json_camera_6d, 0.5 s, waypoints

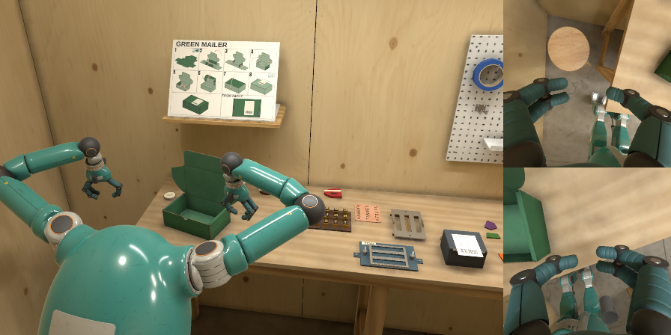R -38 169 1602, 11 78 61, 87 22 -44, 23, tips 0 -21 129, 12 20 130, -12 20 131. L -552 110 1724, 4 77 64, 100 0 -6, 51, tips 0 35 132, 12 -33 132, -12 -33 132. Base. Camera 1863, -2 -88 -47
{"right": {"position": [-0.038, 0.169, 1.602], "rotation": [0.476, -0.584, 0.658, 0.873, 0.219, -0.437], "gripper": 0.023, "thumb": [0.000, -0.021, 0.129], "index": [0.012, 0.020, 0.130], "middle": [-0.012, 0.020, 0.131]}, "left": {"position": [-0.552, 0.110, 1.724], "rotation": [0.051, -0.637, 0.769, 0.998, 0.002, -0.065], "gripper": 0.051, "thumb": [0.000, 0.035, 0.132], "index": [0.012, -0.033, 0.132], "middle": [-0.012, -0.033, 0.132]}, "base": [0.000, 0.000, 0.000]}

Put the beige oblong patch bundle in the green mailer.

{"right": {"position": [-0.039, 0.169, 1.602], "rotation": [0.475, -0.585, 0.657, 0.873, 0.219, -0.436], "gripper": 0.023, "thumb": [0.000, -0.021, 0.129], "index": [0.012, 0.020, 0.130], "middle": [-0.012, 0.019, 0.131]}, "left": {"position": [-0.552, 0.110, 1.724], "rotation": [0.051, -0.637, 0.769, 0.998, 0.002, -0.064], "gripper": 0.051, "thumb": [0.000, 0.034, 0.132], "index": [0.012, -0.033, 0.132], "middle": [-0.012, -0.033, 0.133]}, "base": [0.014, -0.056, 0.105]}
